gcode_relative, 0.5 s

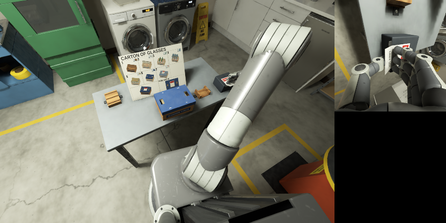R 540 -466 91, 49 7 -87, 86 12 50, 12, tips 0 -18 176, 30 17 178, 0 17 178, -30 17 178. Base. Camera 7 140 772, 52 -13 -84, -24 -97 0

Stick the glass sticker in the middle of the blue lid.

G91 G1 X-5.8 Y-0.5 Z2.4 A0.0 B0.0 C0.0 S0.0
M100 (thumb) 0.0 4.9 0.0
M100 (index) 0.0 -6.8 0.1
M100 (middle) 0.0 -5.9 -0.3
M100 (ring) 0.0 -6.8 0.1
